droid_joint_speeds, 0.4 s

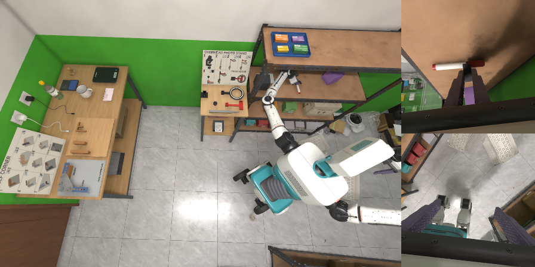R joints 143 29 -105 94 -44 100 -117, 371 -122 349, 0 0 -100, 0 -100 0, 128. L joints 60 69 -44 52 104 -65 131, 602 597 120, 67 -25 -70, 35 94 0, 18. Torso joints 277. Base. Camera -605 207 1425, 19 29 -94, 86 -51 1

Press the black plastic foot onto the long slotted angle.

[0.00, 0.00, 0.00, 0.00, 0.00, 0.00, 0.00, 0.00, -0.08, 0.20, -0.03, 0.67, -0.11, 0.04, 0.52, 1.00, 0.000, 0.000, 0.000, 0.000]
